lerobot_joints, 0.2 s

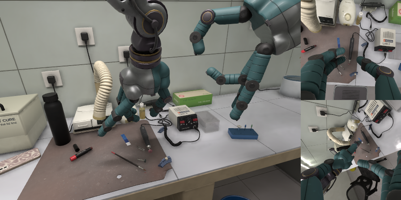R joints 36 30 32 135 131 18 -12, 660 -40 1115, 55 61 -56, -42 -38 -83, 44, tips 0 -37 208, 37 164 207, 0 35 210, -37 164 206. L joints 25 56 37 108 75 -42 -1, 778 111 921, 42 -4 -91, 8 -99 9, 42, tips 0 36 232, 37 -33 235, 0 -34 234, -37 -164 207. Torso joints 186. Camera 245 223 1198, 90 -23 -38, -26 -96 -4
{"right_j1.pos": 35.7, "right_j2.pos": 30.4, "right_j3.pos": 32.0, "right_j4.pos": 134.5, "right_j5.pos": 130.6, "right_j6.pos": 18.2, "right_j7.pos": -11.7, "right_grip.pos": 22, "right_thumb_x.pos": 0.0, "right_thumb_y.pos": -37.4, "right_thumb_z.pos": 208.2, "right_index_x.pos": 36.8, "right_index_y.pos": 164.1, "right_index_z.pos": 206.5, "right_middle_x.pos": 0.0, "right_middle_y.pos": 34.7, "right_middle_z.pos": 210.2, "right_ring_x.pos": -36.8, "right_ring_y.pos": 163.9, "right_ring_z.pos": 206.4, "left_j1.pos": 24.9, "left_j2.pos": 56.4, "left_j3.pos": 36.8, "left_j4.pos": 108.3, "left_j5.pos": 74.9, "left_j6.pos": -42.3, "left_j7.pos": -1.4, "left_grip.pos": 21, "left_thumb_x.pos": 0.0, "left_thumb_y.pos": 36.5, "left_thumb_z.pos": 231.7, "left_index_x.pos": 36.8, "left_index_y.pos": -33.4, "left_index_z.pos": 234.7, "left_middle_x.pos": 0.0, "left_middle_y.pos": -33.5, "left_middle_z.pos": 234.5, "left_ring_x.pos": -36.8, "left_ring_y.pos": -163.7, "left_ring_z.pos": 206.7, "t1.pos": 185.8}

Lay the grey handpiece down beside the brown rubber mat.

{"done": true}
